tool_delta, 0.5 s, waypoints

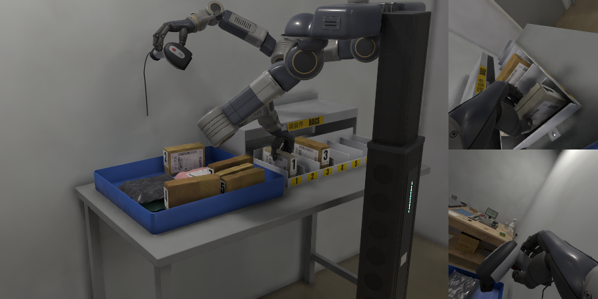R -194 190 1697, -36 84 -40, -76 -52 -39, 37, tips 16 17 124, 21 69 125, 4 69 125, -13 69 121, -28 67 109. L 199 576 1732, -13 97 20, -85 -1 -53, 30, tips 14 -23 124, 21 -69 126, 4 -68 125, -13 -68 121, -27 -65 109. Base. Camera 1461, 0 30 95, 100 1 0

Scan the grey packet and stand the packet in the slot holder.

R500500499500500500485t500530492i500485495m500493498r500496499l500500500 L500500501500501500509t500505500i500495501m500495500r500495500l500496500 B500500500
